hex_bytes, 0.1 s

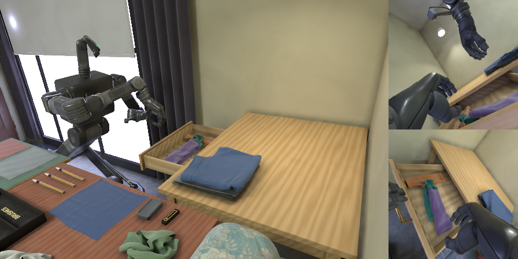R -239 507 1303, -17 99 1, 98 17 -5, 38, tips 15 20 124, 21 73 125, 4 73 125, -13 74 122, -28 76 109. L -236 576 1467, 75 55 -36, -50 83 24, 32, tips 15 -24 124, 21 -70 125, 4 -71 126, -13 -71 122, -27 -73 110. Base. Camera 1413, -3 40 92, 100 7 0

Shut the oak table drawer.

8008008008008008009B58008008008008008008008008008008008008008008007EF89D7E283B81A815A91800800800800800800800800800800800800800800800800800800
